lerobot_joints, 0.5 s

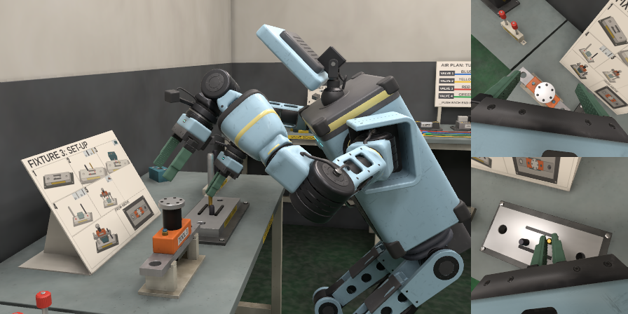R joints 132 13 -97 112 -118 78 85, 506 41 84, 55 16 -82, 31 -95 2, 10. L joints 112 61 -44 105 -120 104 48, 578 424 254, 59 20 -78, 33 -94 1, 110. Torso joints 332. Base. Camera 411 1386 490, 1 -98 -22, -100 -1 -1
{"right_j1.pos": 131.8, "right_j2.pos": 13.1, "right_j3.pos": -97.5, "right_j4.pos": 111.9, "right_j5.pos": -118.3, "right_j6.pos": 78.1, "right_j7.pos": 85.4, "right_grip.pos": 9, "left_j1.pos": 111.7, "left_j2.pos": 60.8, "left_j3.pos": -44.4, "left_j4.pos": 105.4, "left_j5.pos": -119.5, "left_j6.pos": 103.8, "left_j7.pos": 48.2, "left_grip.pos": 100, "t1.pos": 331.8, "forward.pos": 0.0, "left.pos": 0.0, "turn_left.pos": 0.0}

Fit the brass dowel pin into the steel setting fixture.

{"right_j1.pos": 130.5, "right_j2.pos": 13.1, "right_j3.pos": -98.5, "right_j4.pos": 111.9, "right_j5.pos": -120.0, "right_j6.pos": 77.6, "right_j7.pos": 86.0, "right_grip.pos": 0, "left_j1.pos": 111.7, "left_j2.pos": 60.7, "left_j3.pos": -44.4, "left_j4.pos": 105.4, "left_j5.pos": -119.6, "left_j6.pos": 103.8, "left_j7.pos": 48.3, "left_grip.pos": 100, "t1.pos": 331.8, "forward.pos": -0.1, "left.pos": 0.1, "turn_left.pos": 0.0}
